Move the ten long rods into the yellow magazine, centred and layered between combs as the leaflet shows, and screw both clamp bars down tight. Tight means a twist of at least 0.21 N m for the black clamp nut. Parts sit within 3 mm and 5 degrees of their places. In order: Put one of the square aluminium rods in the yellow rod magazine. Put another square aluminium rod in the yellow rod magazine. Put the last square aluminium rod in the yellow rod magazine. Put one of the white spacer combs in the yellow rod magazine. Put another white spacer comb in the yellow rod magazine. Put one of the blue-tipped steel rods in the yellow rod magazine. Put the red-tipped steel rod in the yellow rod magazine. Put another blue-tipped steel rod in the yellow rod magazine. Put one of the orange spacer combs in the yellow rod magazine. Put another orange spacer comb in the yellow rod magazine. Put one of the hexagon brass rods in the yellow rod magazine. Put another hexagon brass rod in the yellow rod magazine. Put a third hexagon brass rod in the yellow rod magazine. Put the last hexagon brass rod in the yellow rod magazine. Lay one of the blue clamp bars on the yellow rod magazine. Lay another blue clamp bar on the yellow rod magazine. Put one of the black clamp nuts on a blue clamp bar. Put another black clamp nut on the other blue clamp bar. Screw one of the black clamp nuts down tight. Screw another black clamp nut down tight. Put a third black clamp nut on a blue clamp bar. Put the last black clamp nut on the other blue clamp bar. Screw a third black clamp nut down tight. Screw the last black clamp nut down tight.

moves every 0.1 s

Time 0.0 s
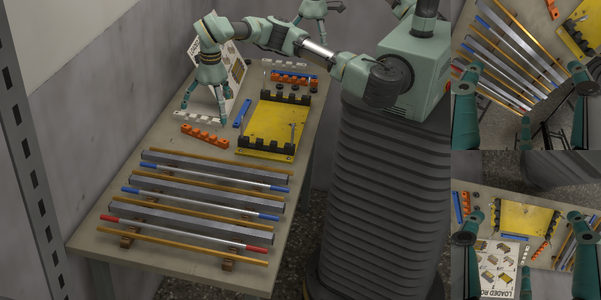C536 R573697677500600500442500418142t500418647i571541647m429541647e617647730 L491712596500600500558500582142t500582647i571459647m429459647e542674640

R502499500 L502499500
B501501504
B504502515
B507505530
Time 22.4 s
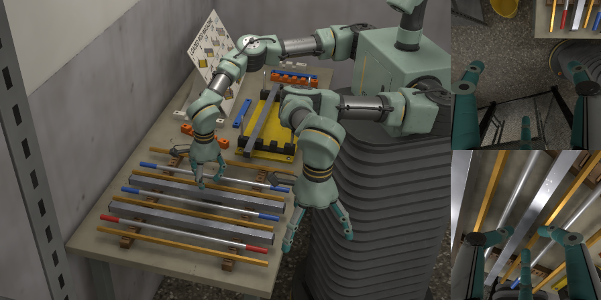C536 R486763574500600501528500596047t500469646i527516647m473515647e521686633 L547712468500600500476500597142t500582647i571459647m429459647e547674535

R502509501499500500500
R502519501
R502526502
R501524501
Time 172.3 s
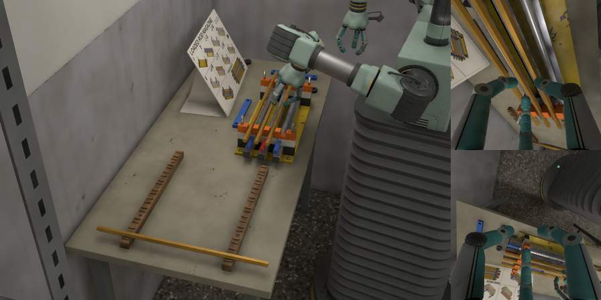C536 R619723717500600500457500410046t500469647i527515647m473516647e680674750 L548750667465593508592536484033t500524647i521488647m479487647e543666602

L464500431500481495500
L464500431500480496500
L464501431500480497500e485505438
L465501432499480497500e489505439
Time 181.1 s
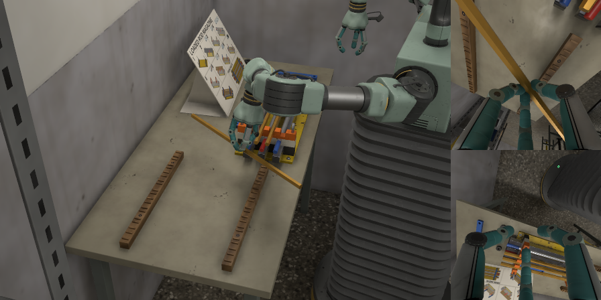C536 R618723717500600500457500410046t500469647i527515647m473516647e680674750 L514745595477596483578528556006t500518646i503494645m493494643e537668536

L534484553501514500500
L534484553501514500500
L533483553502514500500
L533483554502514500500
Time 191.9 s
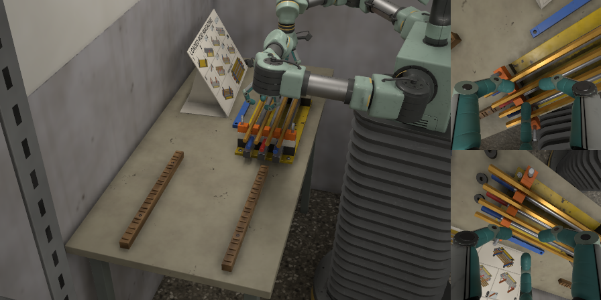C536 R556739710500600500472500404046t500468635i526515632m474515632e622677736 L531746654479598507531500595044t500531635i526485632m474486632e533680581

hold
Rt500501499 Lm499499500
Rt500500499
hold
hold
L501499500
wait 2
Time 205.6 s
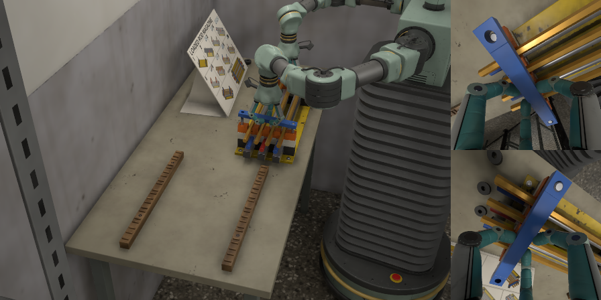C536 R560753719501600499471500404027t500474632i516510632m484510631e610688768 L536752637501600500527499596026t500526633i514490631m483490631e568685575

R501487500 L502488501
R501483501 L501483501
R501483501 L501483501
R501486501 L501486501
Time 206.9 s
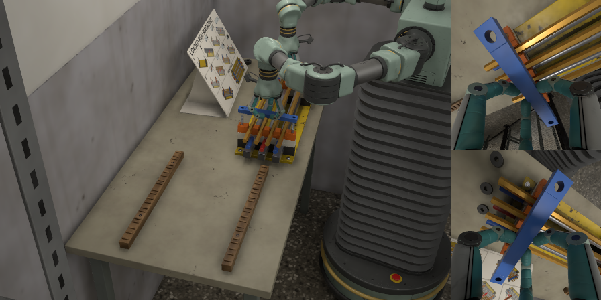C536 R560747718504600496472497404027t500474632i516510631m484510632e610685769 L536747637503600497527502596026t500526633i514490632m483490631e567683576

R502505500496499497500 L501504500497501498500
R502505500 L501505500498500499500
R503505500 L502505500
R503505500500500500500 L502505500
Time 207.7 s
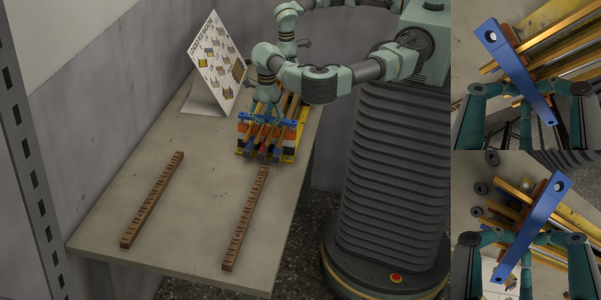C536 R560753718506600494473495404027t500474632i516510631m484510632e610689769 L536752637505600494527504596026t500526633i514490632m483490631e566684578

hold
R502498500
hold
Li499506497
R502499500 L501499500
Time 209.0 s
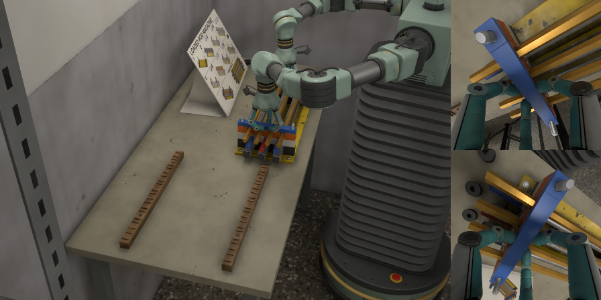C536 R560759718507599492472495404027t500474632i516510632m484510632e610694768 L536759637505600495527504596026t500526633i514490632m483490631e566688578

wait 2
R502499500t500504498i500497499m500497499 Lt500496499i500503499m500502500
Rt500501500i499500500m501500500 Lt500501500i500501500m501500500
Rt500498500i501501500m499501500 Lt500502500i501499500m499499500
Rt500497500i503501500m497501500 Lt500503500i503499500m497499500
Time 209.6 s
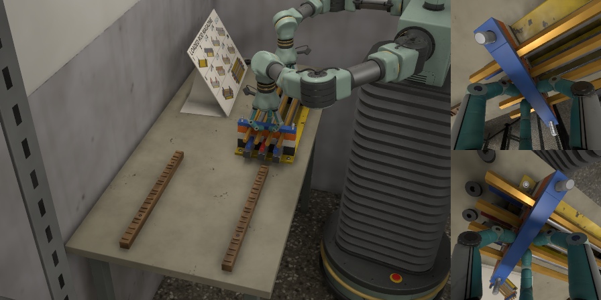C536 R560760718507599492472495404027t500474633i516511632m484511632e610694768 L536759637505600495527503596027t500527633i514490632m483489631e566688578

Rt500496500i505502500m496502500 Lt500503500i504498500m495498500
Rt500493501i509504500m491505500 Lt500506500i511494500m492496500
Rt500496500i508504501m492504501 Lt500503499i510495500m493496501
Rt500499500
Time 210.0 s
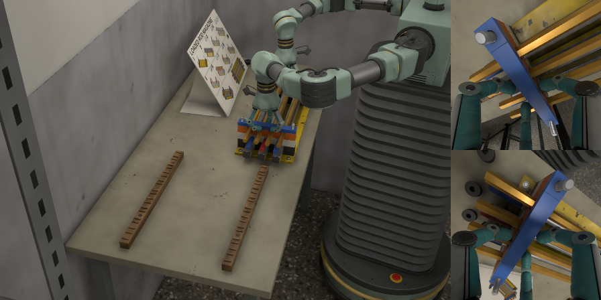C536 R560760718507599492472495404044t500467633i524514632m476515632e610694768 L536759637505600495527503596042t500533633i523485632m476486631e566688578

R502493501 L502497500t500499500i504499501m497499501
R502483501t500502500m498501500 L502494500
R503470507500499501500t500501500i501500500 L502490500
R506460517500498501500m499500500 L502487500t500499500
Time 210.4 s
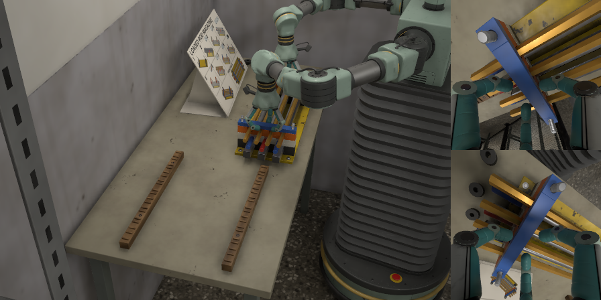C536 R560755719507599493472495404046t500469633i526516632m473516633e610691769 L536758637505600495527503596046t500532633i526484633m473485632e566687578

R509458533501497502500 L502485501
R514462548501497502500 L502483501
R516467559502496502500 L501483501
R518469563502495502500 L501483501
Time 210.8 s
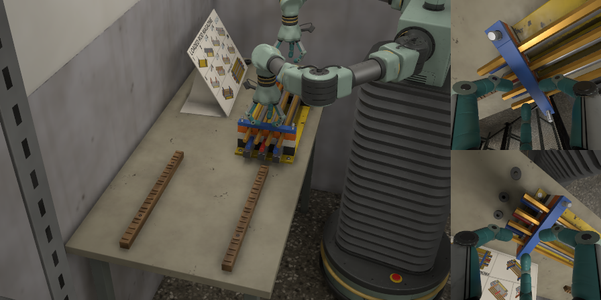C536 R564741734504600494476495403047t500469633i527515633m473516633e618680781 L536753637505600495527503596046t500531633i527484633m473485632e566685578

R518469562503495502500 L501485500
R518470561503495502500 L501487500
R516472557503495502500 L501489499
R515474552502496502500 L501491500
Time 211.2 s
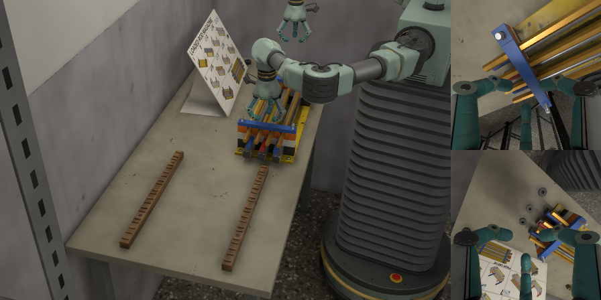C536 R570730757502600498483498402047t500469633i527515633m473516633e631672793 L536748637505600495527503596046t500531633i527484633m473485632e567683577

R512479543501497502500 L502493500
R510484533501498501500 L502494501
R507489522 L501495501
R505492513501499500500 L501496500
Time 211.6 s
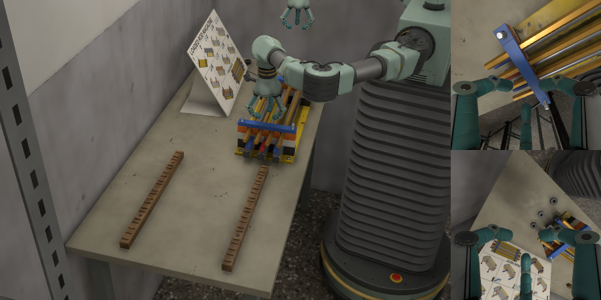C536 R574724770500600499486499401047t500469633i527515633m473516633e639667798 L536746637505600495527503596046t500531633i527484633m473485632e567682577

R503496507
hold
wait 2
Lt500502502i502499502m498498503
Lt500512509i512494509m489493510
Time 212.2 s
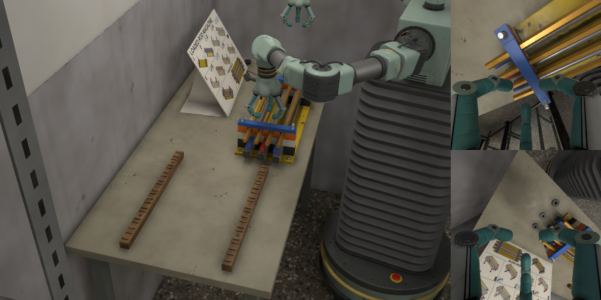C536 R574723772500600499486499401047t500469633i527515633m473516633e640667799 L536746637505600495527503596047t500532633i527484633m473484633e567682577

Lt500530515i527485515m473484515
Lt500540511i535480511m465480511
Lt500536504i531482504m469482504
Lt500522499i519489499m481489499
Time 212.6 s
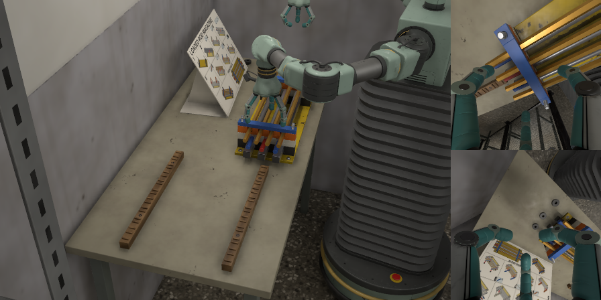C536 R574723772500600499486499401047t500469633i527515633m473516633e640667799 L536746637505600495527503596128t500573648i562464648m437464648e567682577

hold
hold
hold
R510498492500498501500 L502490503t500488500i493504500m507504500
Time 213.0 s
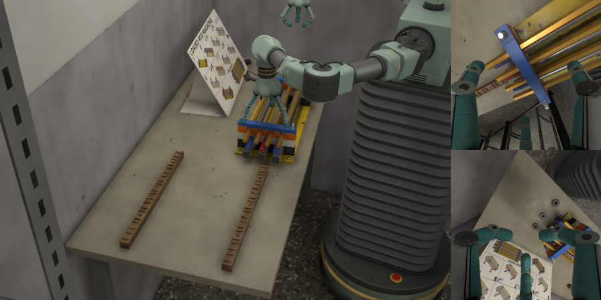C536 R574723772500600499486499401047t500469633i527515633m473516633e640667799 L536746637505600495527503596142t500582647i571459647m429459647e567682577

R520498482500496501500 L502482507500499500500t500487500i490506500m510506500
R533498468501494501500 L505479519t500489500i490505500m510506500
R542498459500493500500 L508484533501498500500t500494499i491505499m509505499
R546499455500492500500 L511490547501498501500t500495500i491505500m509506500
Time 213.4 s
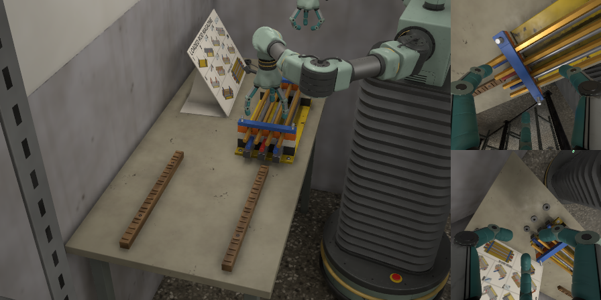C536 R584723761499600500493500400047t500469633i527515633m473516633e643667801 L537740642505600496526503597119t500568647i559466647m441466647e564680581

R544499457500492500500 L511495555t500495500i490506500m510506500
R536499465500493499500 L512498559500498501500t500494500i490506500m510506500
R527499473500495499500 L512499560t500493500i490506500m510506500
R518499483499497499500 L512499560501497500500t500492500i490506500m510506500
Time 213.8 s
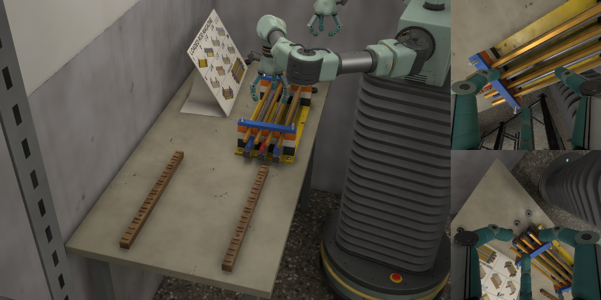C536 R596723749499600501501501400047t500469633i527515633m473516633e643667801 L541739660504600496524503597099t500561647i548472647m452472647e556679597

R512499489499498500500 L512498560501497501500t500492500i490506500m510506500
L513499559501497501500t500492500i490506500m510506500
L513499559501498501500t500492500i490506500m511506500
L512499559501498501500t500492500i489506500m511506500
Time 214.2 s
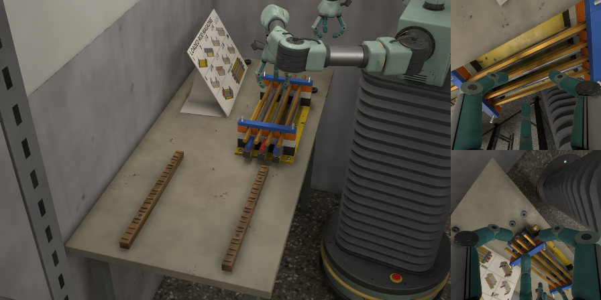C536 R600723745499600500503500400047t500469633i527515633m473516633e642667801 L545739685503600497520503598070t500550647i535480647m465480647e551680617

L512498560501498501500t500489500i491505500m509505500
L512498559501498501500t500488500i495503500m505503500
L512498559501498501500t500487500i497502500m503501500
L512499559501498501500t500498499i497502499m503502499
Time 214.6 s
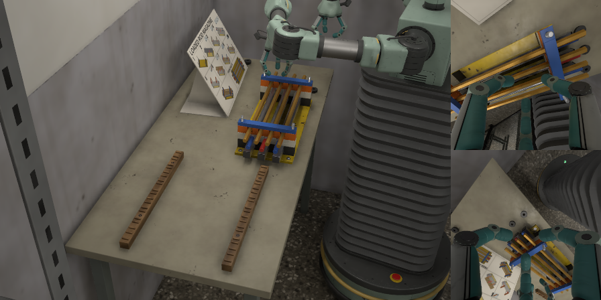C536 R599723745499600500503500400047t500469633i527515633m473516633e642667801 L549739707503600497517502598048t500536647i526485647m474485647e551680639

L513499559501497501500t500496499i492504498m507504498
L512499558i499501500m501501500
L512499558502498501500t500493499i496502499m504502499
L512502558502498501500t500498500i504498501m497498501
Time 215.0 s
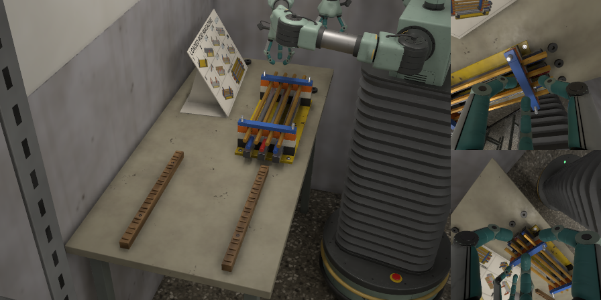C536 R600723745499600500503500400047t500469633i527515633m473516633e642667801 L554739730502600498514502599039t500531646i522487646m478487646e556680660

L512507556502497501500t500498501
L510520549501497501500
L508533540501497502500
L506545525501497502500
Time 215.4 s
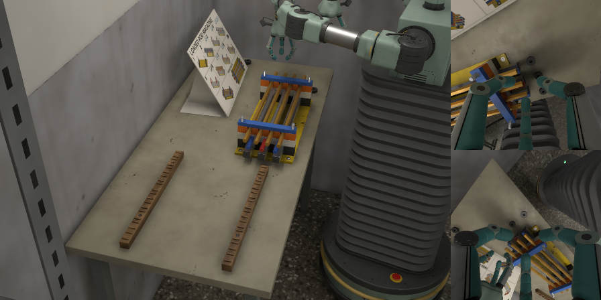C536 R600723746499600500503500400047t500469633i527515633m473516633e642667801 L557746749502600499511501599042t500530647i525486647m475486647e565684679

L503550512
L501546502
L501538498501499500500e505531503
L501528498
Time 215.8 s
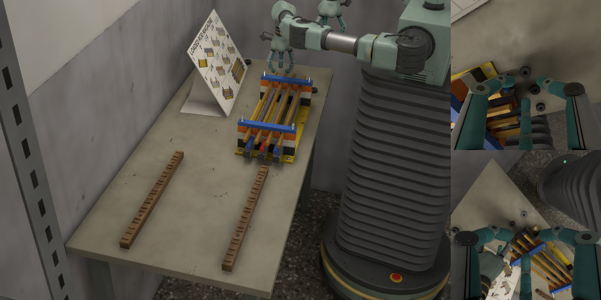C536 R600723745499600500503500400047t500469633i527515633m473516633e642667801 L558763753501600499509501600042t500529647i526485647m475486647e568696683

L501520498
L501512499501500501500
L501507498
R501499498
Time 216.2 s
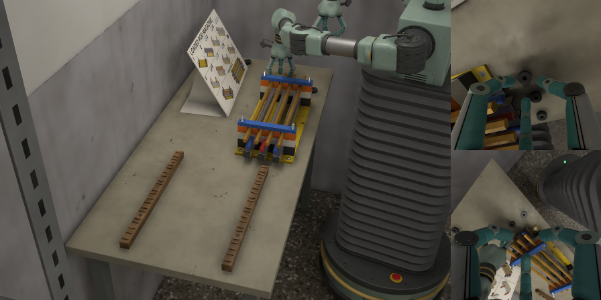C536 R600723746499600500503500400047t500469633i527515633m473516633e642667801 L558770753500600500508500600042t500529647i526485647m475486647e569700683

hold
hold
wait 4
R500498497 L500499496
hold
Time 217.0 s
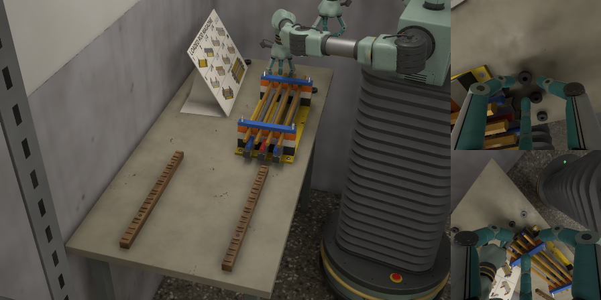C536 R600723745499600500503500400047t500469633i527515633m473516633e642667801 L558770752500600500508500600042t500529647i526485647m475486647e569701683

hold
hold
R501499498
hold
L501502498
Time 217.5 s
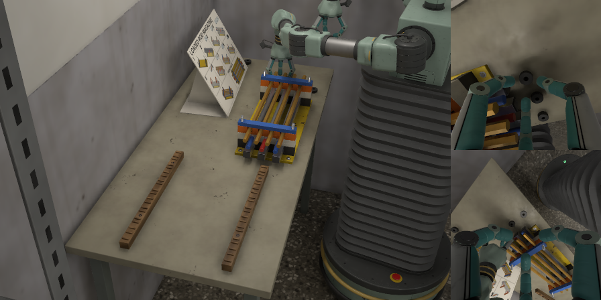C536 R600723745499600500503500400047t500469633i527515633m473516633e642667801 L558770752500600500508500600042t500529647i526485647m475486647e569701682

L502511498
L503520498
L503525498
L501522498
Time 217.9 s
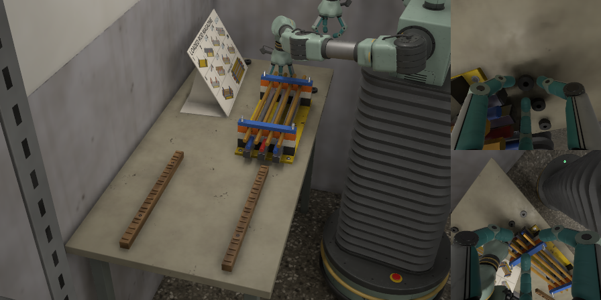C536 R600723745499600500503500400047t500469633i527515633m473516633e642667801 L558778752500600500508500600042t500529647i526485647m475486647e570705683

L501516498
L501508498
L501503498
hold
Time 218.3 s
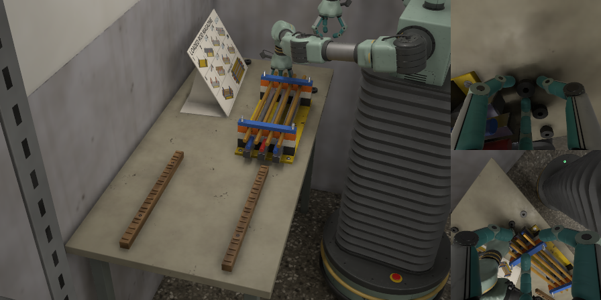C536 R600723745499600500503500400047t500469633i527515633m473516633e642667801 L558781752500600500508500600042t500529647i526485647m475486647e571707683

hold
Lt500494500i495502500m504503500
hold
Lt500494500i495503500m504503500
Lt500494500i496503500m505502500
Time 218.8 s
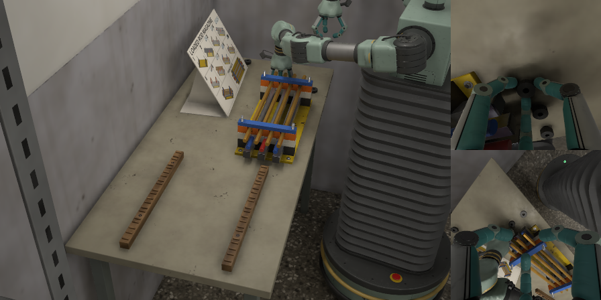C536 R600723745499600500503500400047t500469633i527515633m473516633e642667801 L558781752500600500508500600032t500524647i521487647m479488647e571708683

Lt500494500i496503500m505502500
Lt500500499i500501500m505502500
Lt500496498i495503498m504503498
Lt500491496i490506495m509505495
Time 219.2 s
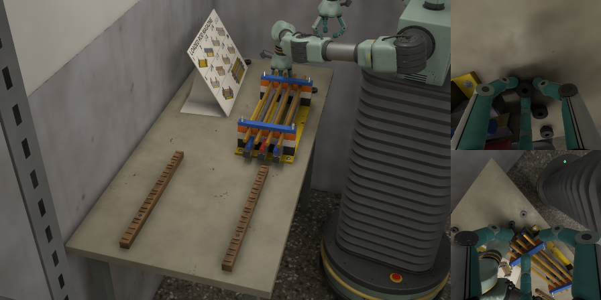C536 R600723745499600500503500400047t500469633i527515633m473516633e642667801 L558781752500600500508500600029t500522647i521488647m481489647e571708683

Lt500487495i484509492m513508493
hold
hold
Li487509493m513507493
